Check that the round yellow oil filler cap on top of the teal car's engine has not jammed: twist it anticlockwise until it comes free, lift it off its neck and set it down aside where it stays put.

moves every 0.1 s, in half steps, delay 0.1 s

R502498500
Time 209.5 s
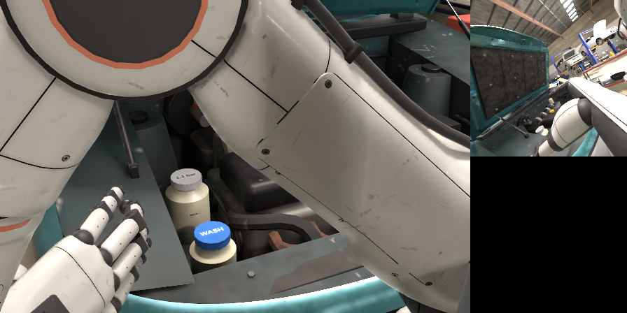C528 R444596371474522594587462533136t521485675i530648677m506649678r482650673l460647646e488511309

R507498512498500498500t500506501i500494501m500494500r500494500l500496502
R514498529496502496500t500511501i500489501m500488500r500488500l500492504
R524498550492504495500t500511501i500488501m500488500r500488500
R531498566489506493500t500512500i500489500m500488500r500488500
R540500577487506491500t500512500i500489500m500488500r500488500l501497502
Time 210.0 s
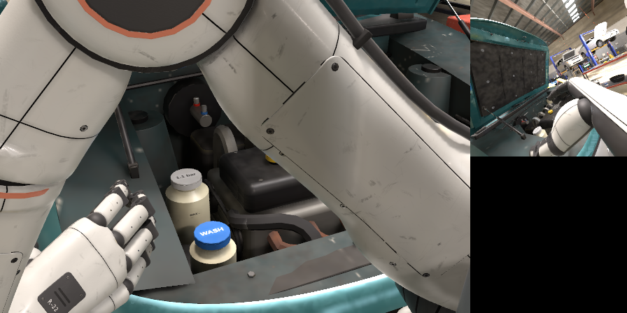C528 R448596379476527593586461533119t521496677i530636678m506637678r482637673l460640650e490509312

R547502587485506489500t500512500i500490500m500488500r500488500l501496502
R551504588485506491500t500512500i500489500m500488500r500488500
R551506588485506491500t500512500i500489500m500489500r500489500l500494503
R553506590485504491500t500504500i500499500m500499500r500496500l500491504
R553508588485504493500t501517499i500493499m500496499r500497500l500486503
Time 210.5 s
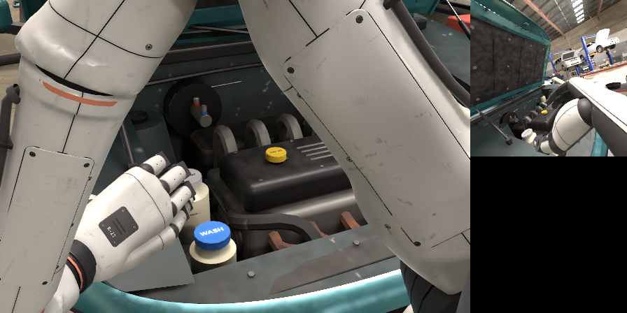C528 R462599405484543589583458536081t521516677i530618678m506618678r482618673l461631654e500501327

R553508588486504495500t500501500i500497500m500497500r500498500l500499500
R553508588485504493500t500509500i500494500m500495500l499500500
R551508588485504493500t499494500i500501500m500499500l500496500
R551508590486502495500i500501500l500491501
R553508590486502495500
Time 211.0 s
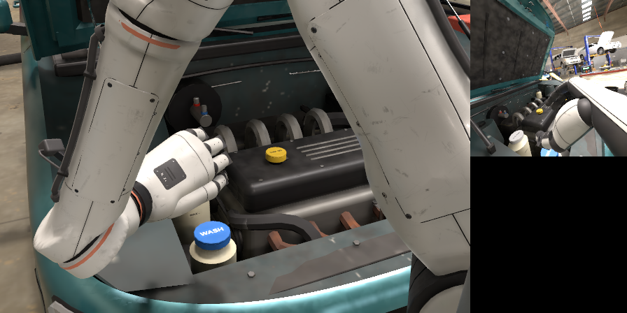C528 R474603427488555583582459539072t521521677i530614678m506615678r482616673l461622655e507498336

R553508588484502495500t500498500l500499500
R551508590484502495500
R553508592486502495500
R551510588486502495500
R551512588484500495500
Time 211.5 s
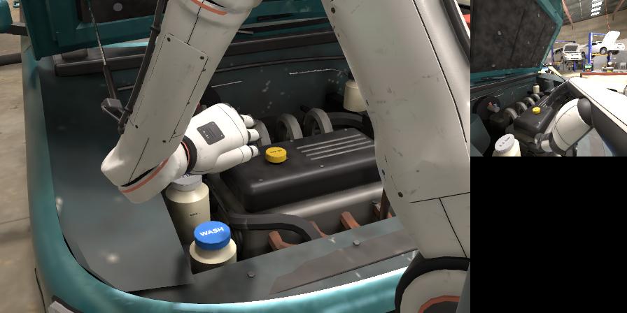C528 R489607455492569572581462545076t521518676i530615678m506615677r482616673l461619655e517497349

R551512588484500495500
R551512590486500495500
R551514590486498495500
R551516590484498495500
R551518590484498495500
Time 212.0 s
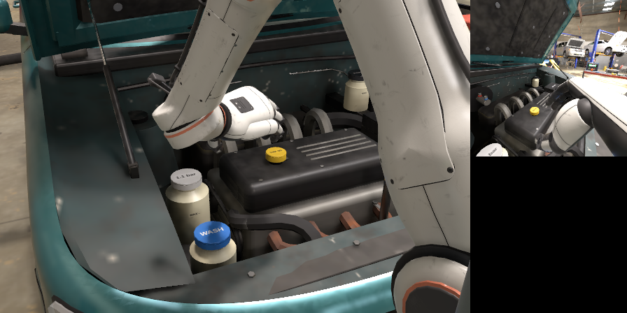C528 R501613477494579561579466552076t521518676i530615678m506615677r482616673l461619655e522499358

R551518590484498495500
R551520588486498497500
R551520586486496497500
R546522583486496497500
R542520573490496497500
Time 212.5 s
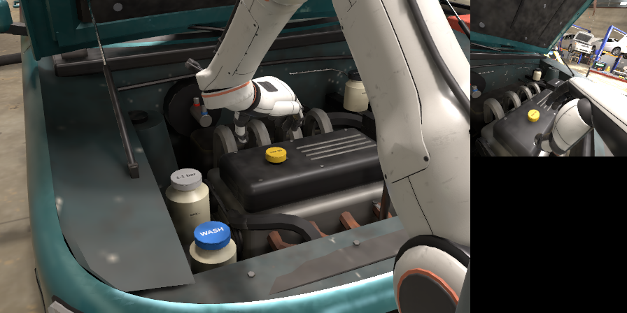C528 R514620501495589546576474559076t521518676i530615678m506615677r482616673l461619655e527507373

R535518560492496497500
R527512546494496498500
R520508533498498498500
R514506521500498498500
R507504512
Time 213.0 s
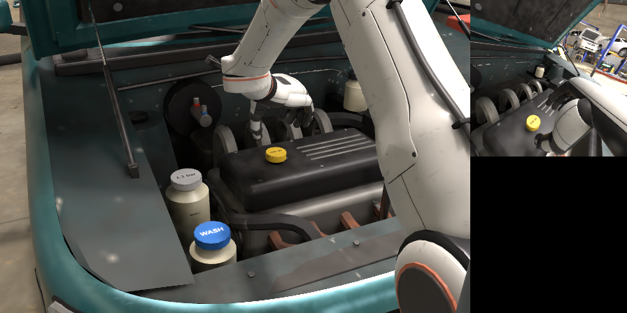C528 R522625514495592539574477564076t521518676i530615678m506615677r482616673l461619655e530515383

R504500504500500500500
hold
R500496498
hold
hold
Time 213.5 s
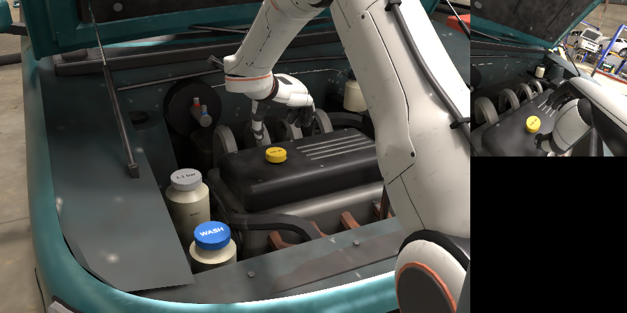C528 R522625515495592539574477564076t521518676i530615678m506615677r482616673l461619655e530516384

hold
R502496498
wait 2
R500498498
hold
R502500500498502500500t500502500i500497500m500497500r500498500l500498500
R505506514492504501500t501505500m500499500
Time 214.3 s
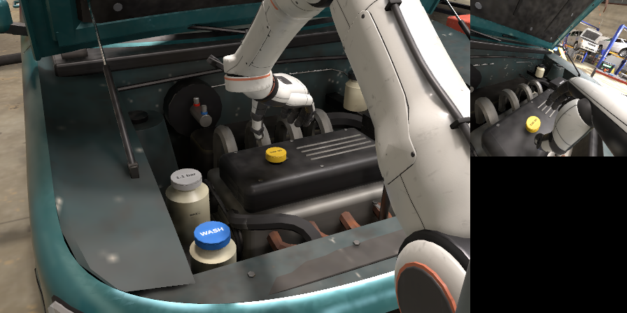C528 R522625515495592538574477564076t521518676i530615678m506615677r482616673l461619655e530516384

R508514527486508501500t501516499i500492500m500496500r500498500l500498500
R509526539480512501500t500504500i500498500m500499500
R509530543476514502500t500496500i500501500
R509532537478512502500
R508532529482510501500t500495500
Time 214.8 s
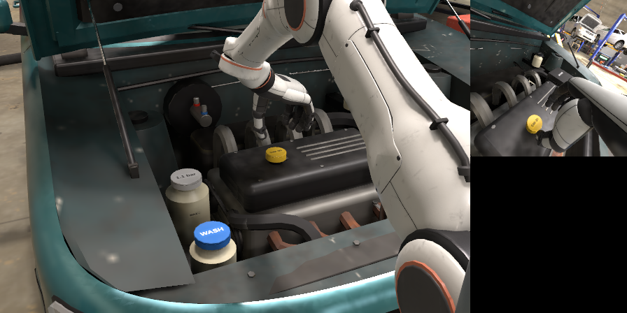C528 R524632523497598522580490559068t522523676i530611678m506613677r482614673l461616655e529529393

R508532527486508499500
R506534526488506499500
R503542518492504501500
R503548510496502500500
R502546504
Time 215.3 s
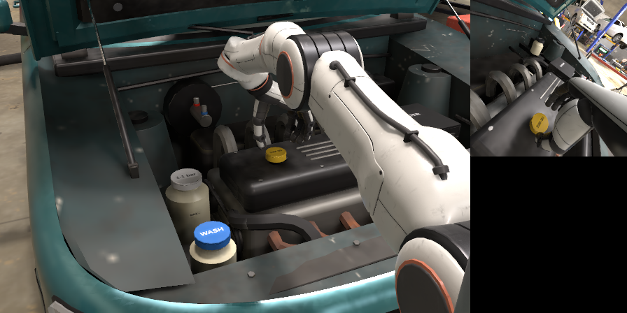C528 R525643529498600509584497554071t521520676i530612678m506613677r482614673l461616655e528554403

R500538502
R500524500
R500514498
hold
hold
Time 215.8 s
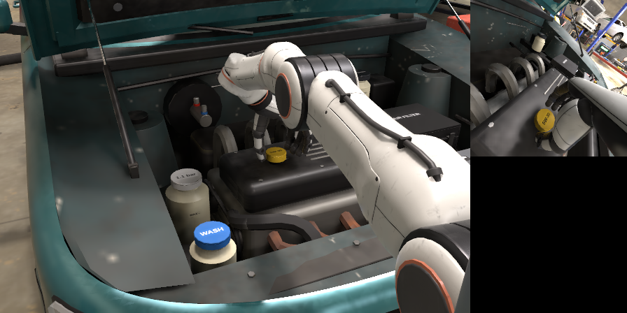C528 R526652529498600509584497554071t521520676i530612678m506613677r482614673l461616655e528562405

hold
R500498498t500505500i500495500m500496500r500495500l500497500
Rt500510500i500490500m500491500r500490500l500491500
Rt500512500i500488500m500489500r500488500l500489500
R502498498500498500500t500510500i500494500m500489500r500489500l500489500
Rt500497500m500496500r500495500l500496500
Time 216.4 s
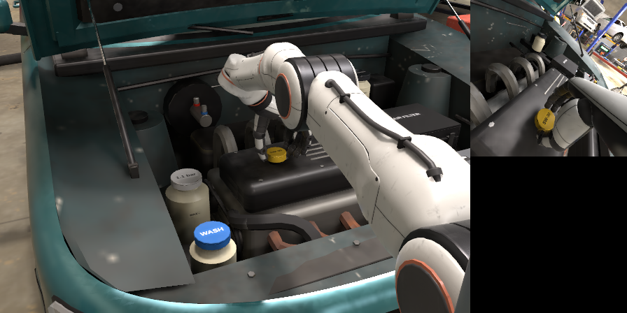C528 R525652530498600509584497554054t522529676i530603678m506604678r482604673l461608655e528562405

Rt500498500i500498499m500501500r500497500l500496500
Rt501514497i500491498m500498499r500497500l500496500
Rt502531493i499483496m500493498
R500496498500498500500t503541488i499477494m500490497
R502496498500496500500
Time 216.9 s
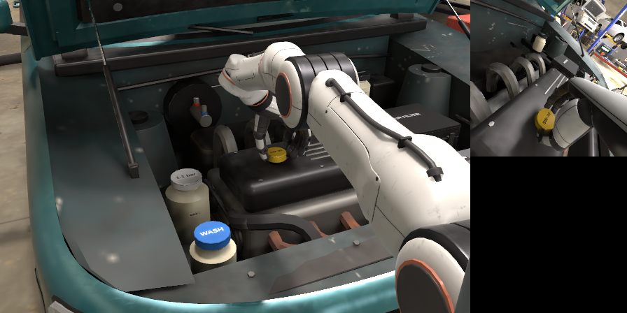C528 R525652529498600509584497555048t522531676i530601678m506599677r482596673l461599655e528562405

R502496498500488500500i499475494m501490497r500498500l500498500
R502496500500476500500
R502496500500458500500
R502496500502446502500t500537489
R502496498502442502500t499536490i500476494
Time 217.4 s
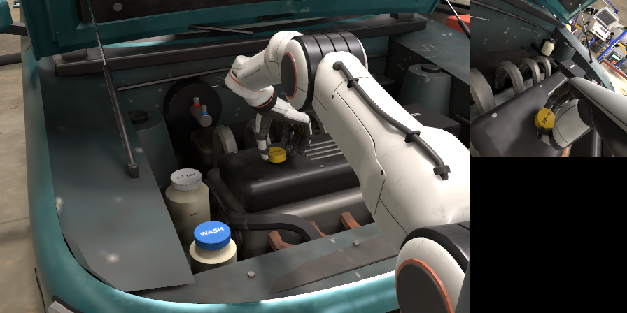C528 R525652529497600507572497569046t524532676i529601678m506598677r482594673l460597655e530552403

R502496498500442500500t499534490i500477494m500492498
R500496498500446500500t499532491i500478495
R502496498500450502500t500529492i499479495m500492498
R502496496500456502500t501527493i499480495
R504496496502464502500t502525494i499481496
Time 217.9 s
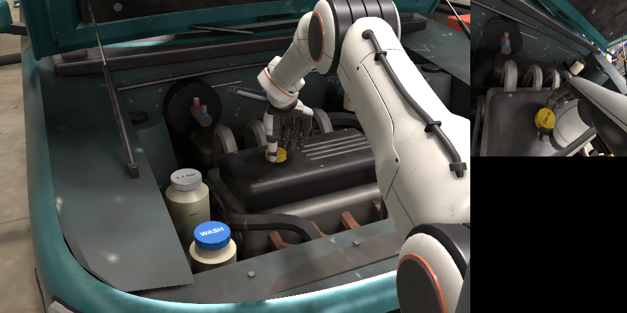C528 R525652529493600504524498597047t521533676i530602678m505600678r482594673l460597655e540541401

R504496498500468502500t501524494m501492497
R504496498500470502500
R504496496500470502500t501525494
R504496496500468500500t501526493i499480495
R504498496500466500500t501527493i499479495m500491497
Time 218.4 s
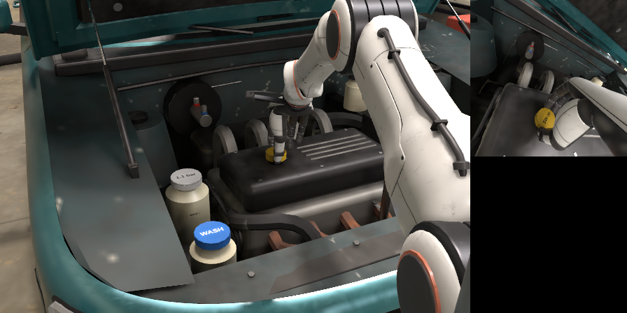C528 R525652529492600502497497600047t521533676i530602679m506600678r482594673l460597655e544541402

R504498496498462502500
R504498496498456502500t501528493i499477495m501490497
R504498496500450502500i498477494
R506498496500448502500
R504498496498456502500t502527493i498478494
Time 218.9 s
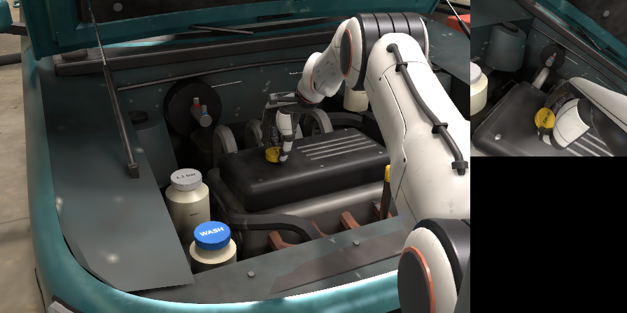C528 R525651529492600499453497588047t521534676i530602679m506601678r482594673l460597655e551554406

R506498494498470500500
R506498494498484500500
R504498494t502528492i499476494m500489496
Rt502529492i499475494m500488496
Rt502530492
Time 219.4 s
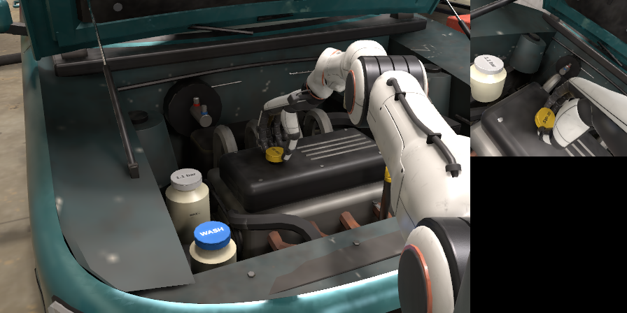C528 R525651529492600497437497578047t522534676i530603678m506601678r482594673l460597655e553564408

R500498496500500500500
hold
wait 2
R500498498500500500500
hold
hold
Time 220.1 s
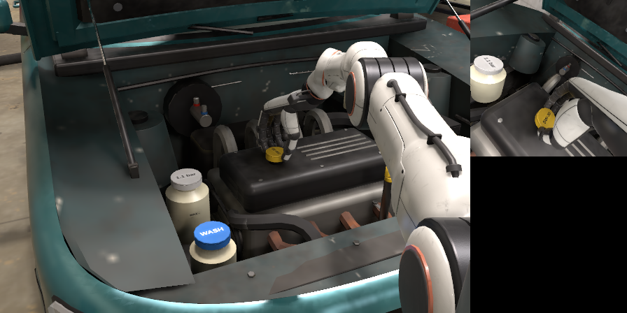C528 R525651529491600497437497578047t521533676i530602678m505600678r482594673l460597655e553564408

hold
R504498494t502525494i499481496m501491498
R505498492500502500500t500510498i500493499m500497499
Rt500499500i500500499m500500499
R504498494498504500500t500498500i500500499m500500499r500502500l500502500
R502498496498514500500t500497500i499500500m500500499r500503500l500503500
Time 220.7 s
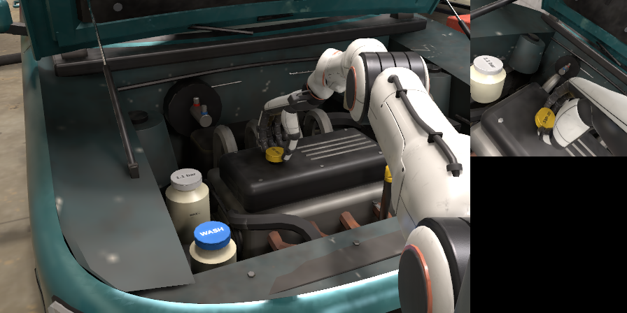C528 R525651529491600497438497579050t521533676i530605678m505603678r482594673l460597655e553562408

R500498496500528500500t500497500i499500500m500501500r500503500l500504500
R500496498500542500500t500494500i500503500m500503500r500506500l500506500
R498496498500550498500t500494500i500504499m500505500r500512500l500511500
R496498498500550498500
R494496498502544498500i500499500m501502500
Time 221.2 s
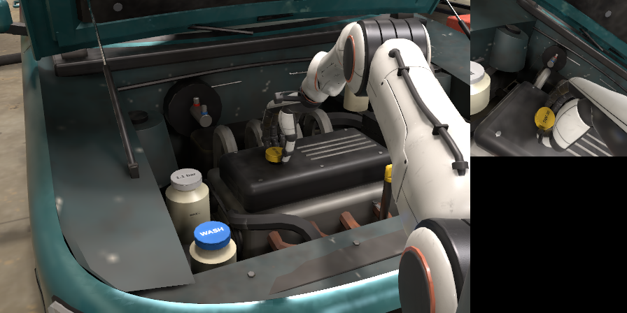C528 R526652529490599498464498593059t521527676i530609678m505606678r482602673l460606656e550549405

R494496498502538498500m501500500
R494496498502532498500
R496498498500530498500
R498496498500530500500
R496496498502530500500
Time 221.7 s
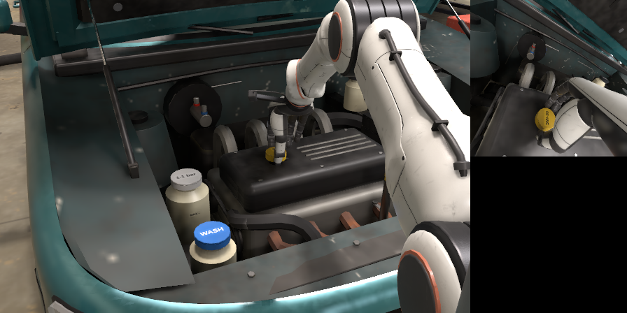C528 R525652529491600502503498600062t521525676i530608678m506608678r482609673l460611655e543541402

R496498498500532498500
R496500498498538498500
R498498498500544498500
R498498498500548498500
R498496500500552498500
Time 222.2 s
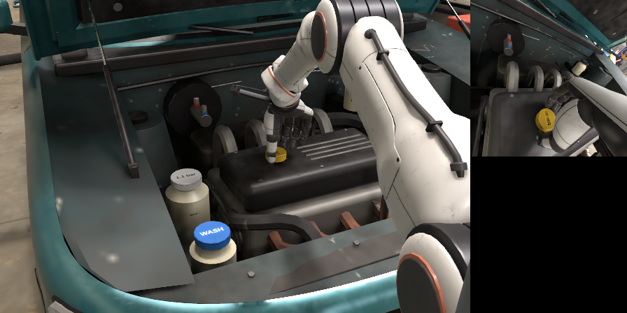C528 R525652529492600505534498594062t521525676i530608678m506608678r482609673l460611655e538542401

R498496500500556498500
R498498498500558498500
R498500498500552498500
R500500498500544498500
R500500498500530498500
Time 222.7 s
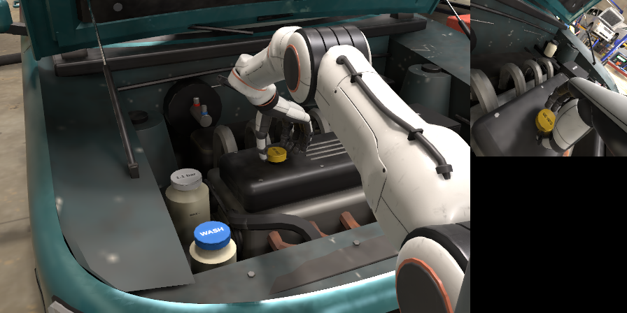C528 R525651530495600509576498565062t521525676i530608678m506608678r482609673l460611655e530554404

R500500496498514498500
hold
hold
hold
Rt500505500i500495500m500495500r500495500l501496500
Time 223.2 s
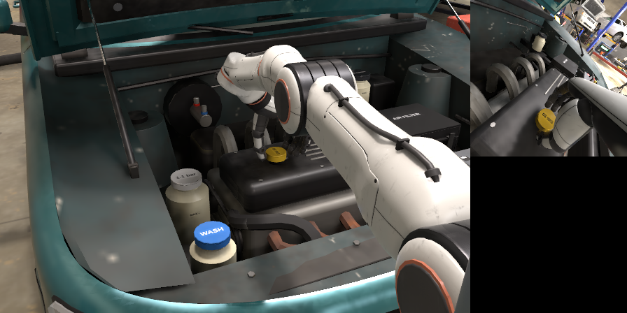C528 R525651530498600508584498554062t521525676i530608678m506608678r482609673l460611655e527564405

R500498498502498500500t500510500m500490500l501491500
Rt500504500i500495500m500495500r500495500l500496500
R500496498500496500500t500503500i500495500m500495500r500495500l500496500
R500498498500486500500t501505499i500497499m500498499r500493500l500496500
R500498498500474500500t502521496i500490498m500494498
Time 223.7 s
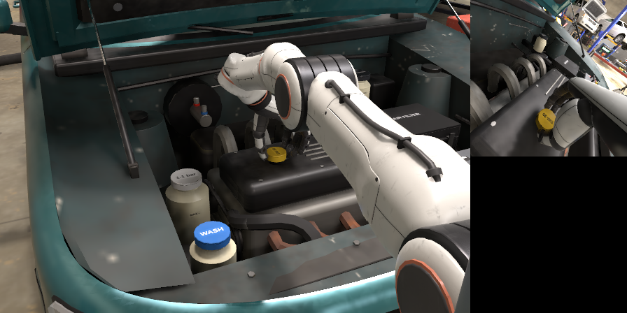C528 R525651530498600509582497556051t521530676i530602678m506602678r482601673l461604655e528562405

R500496496500458500500t503535490i499483496m500491497
R502496498500448500500t503539488i499480495m500488497
R504494498502446502500t503538488i499478494m501487496l500499500
R504494498502444502500m501486496r500499500l500498500
R504494500500446502500i499478495
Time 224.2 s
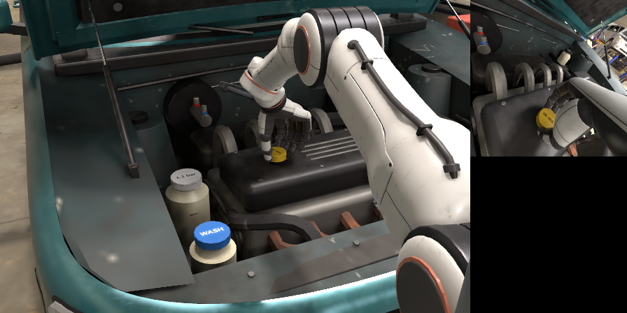C528 R524652529494600506545497589046t522534676i530602678m505602678r482597673l461599655e535543402

R502494500500452502500t502534490i499479495m501487496
R502494500502458502500t502532491i499480496
R504494500502464502500t502530492i499482496m501488497
R504494500502468500500t501528492i499483496m501489497
R504496500500468500500t501526493i500484496m501490497
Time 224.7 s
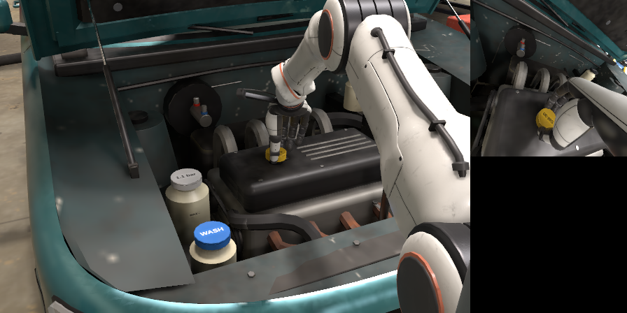C528 R524652529492600503510498599047t522534676i530601678m505602678r482596673l461599655e541541402

R504496500500468502500t500524494i500485497
R504496500500470502500
R504496500500468502500t500525494
R504496500500462502500
R504496500500456502500
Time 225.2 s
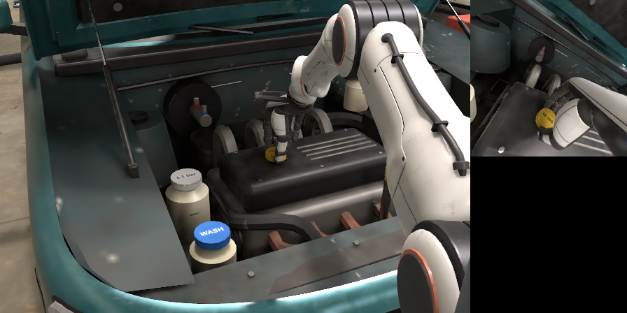C528 R524651529492600500479498598047t522533676i531601678m506602678r482596673l461598655e546544403

R504496500500450502500
R504496500500448502500
R504496500500456502500
R504496498500470502500
hold
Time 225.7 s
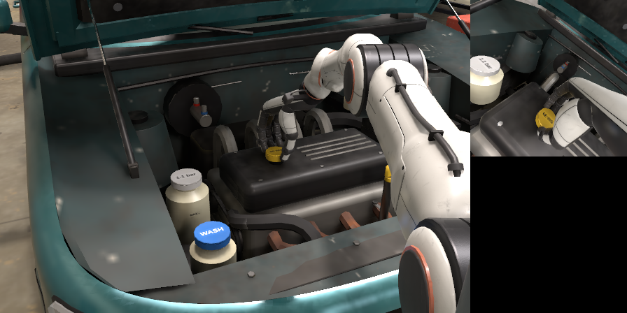C528 R525651529492600497440498580047t522533676i531601678m506602678r482596673l461598655e552559407

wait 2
Rt500514497i499492498m500494498
Rt500501500i500499500m500499500
Rt500499500i500501500m500501500r500501500l500501500
R502498498500504500500t500498500i500501500m500501500r500502500l500502500
R502498498500514500500t500498500i500502500m500502500r500503500l500503500
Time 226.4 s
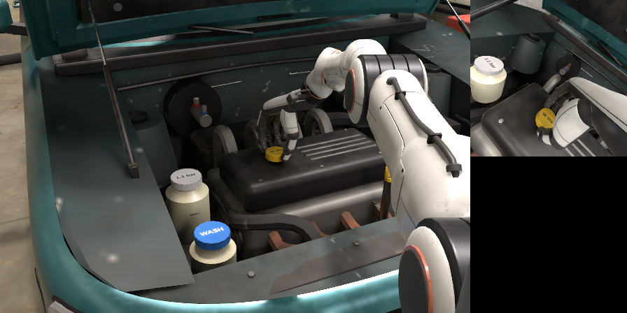C528 R525651529492600497438497578050t522532677i531603678m506603678r482596673l461599655e553563408

R500496498500528500500t500498500i500502500m500502500r500503500l500504500
R498496498500542502500t499494500i499505500m500505500r500510500l500510500
R498496498500550500500m500503500r500510500l500510500
R498496498500550500500i499502499r500507500
R496496498502544498500
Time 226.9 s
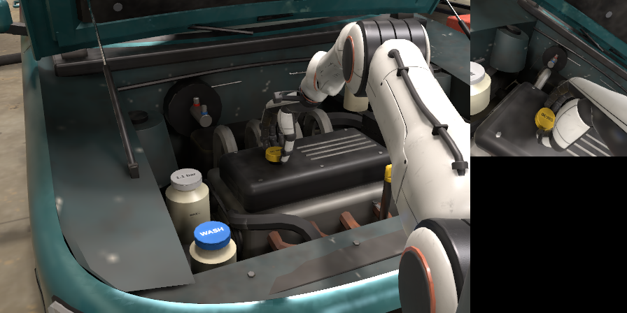C528 R525651529490599499469498595062t522526676i530609678m506608678r482608673l461610656e548546404

R496498498502538498500i500499500
R494496498502534498500
R496496498500532498500
R496496498500530498500
R496498498500530498500
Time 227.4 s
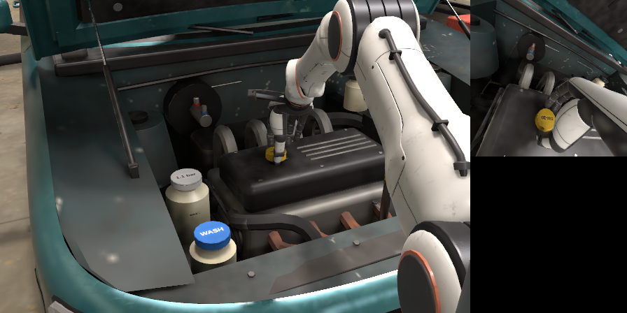C528 R525651529490600502501498600062t521525676i530608678m506608678r482608673l461611656e544542402

R498498498500532500500
R498500498500538500500
R498498498498544498500
R498498500500550498500
R498498500500554498500
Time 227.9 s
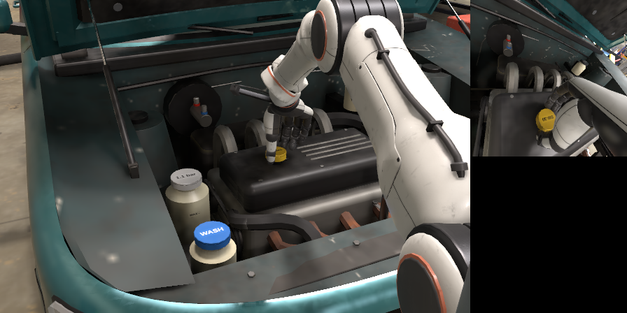C528 R524651529491599505535498594062t521525676i530608678m506608678r482608673l461611656e538542401

R498498498500556498500
R500498500500556496500
R500500500498552496500
R500500498498542498500
R500500496500528498500
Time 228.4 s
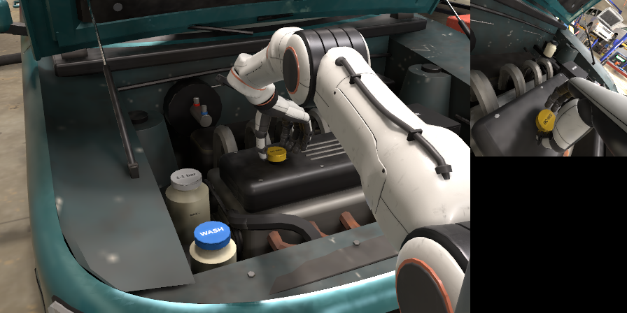C528 R524651530496600508579498561062t521525676i530608678m506608678r482608673l461611656e528559404

R500500496500512498500
R500500496
hold
R502496498500500500500
Rt500505500i500494500m500494499r500494500l500496500
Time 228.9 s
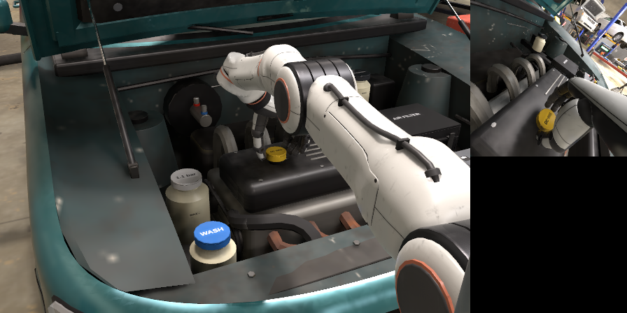C528 R524651530498600509584497554062t521525676i530608678m506608678r482608673l461611656e527564405

Rt500511500i500489500r500490500l500491500
R500498496500498500500i500495500m500494500r500495500l500490500
Rt500499500m500495500r500495500l500497500
R500498498500492500500t500505499i499494499m500498500r500496500l500496500
R500500498500480500500t501521495i499485497m500495498
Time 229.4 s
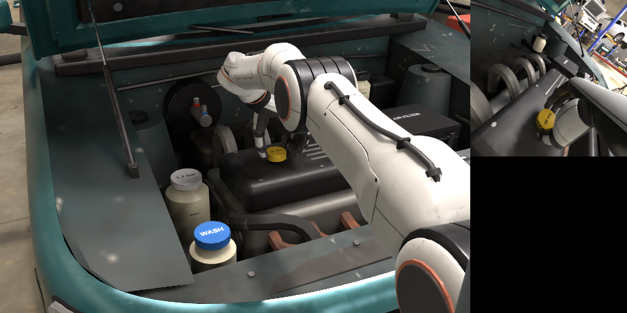C528 R524651530498600509584497555051t521531677i530603678m506602678r482601673l461602656e527563405

R500498498500466500500t503537490i499479495m501492497
R502498496500454500500t503540488i499478494m501490497
R502496498502446502500i499476494m501488497r500499500l500499499
R502496498502442502500t503539488r500498500l500498499
R504496498500444502500t504538488l500499500
